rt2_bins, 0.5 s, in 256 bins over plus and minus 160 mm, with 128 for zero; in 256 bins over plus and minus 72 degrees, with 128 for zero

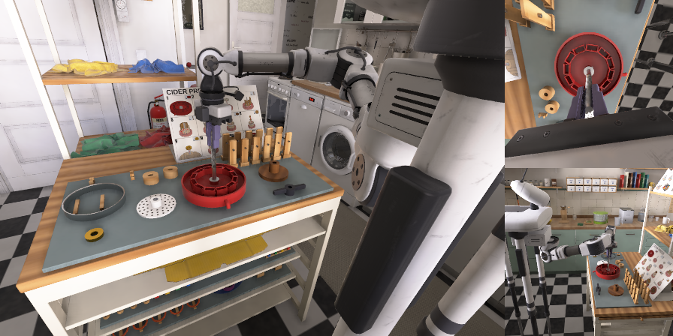R 677 181 185, 0 0 -100, -92 -40 0, 13. Base. Camera 31 349 477, 79 -37 -49, -39 -92 5

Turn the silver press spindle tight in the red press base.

0 128 128 128 128 128 121 190 128 128 128
